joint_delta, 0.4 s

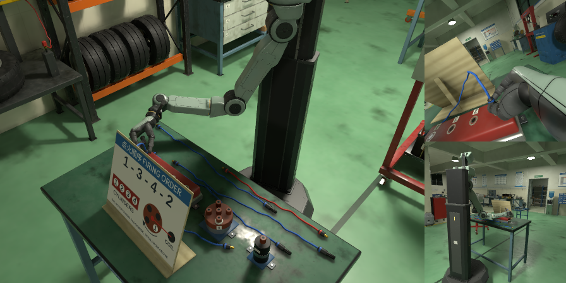R joints 61 21 78 68 -72 -6, 568 -385 909, 63 64 -45, 74 -66 10, 2, tips 22 43 148, 21 73 149, 9 54 76, -14 52 67. Torso joints 623. Base. Camera 1470 389 1920, -68 -35 -64, -45 90 -1

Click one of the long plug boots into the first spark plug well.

R499500483503506485499t500526490i505473489m500500500r500500500 B500500500
